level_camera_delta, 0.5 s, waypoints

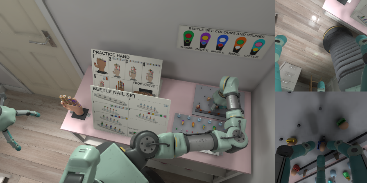R 368 1110 512, 0 100 0, 18 0 -98, 28, tips 0 -22 146, 19 11 147, -19 11 146. L -541 751 278, 0 100 0, 73 0 68, 142, tips 0 82 147, 71 -41 147, -71 -41 147. Base. Camera 1149, -7 87 49, 100 8 0

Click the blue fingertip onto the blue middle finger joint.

R499510500500499500499t500501500i501500500m501500500 L500500500500500500500 B500500500
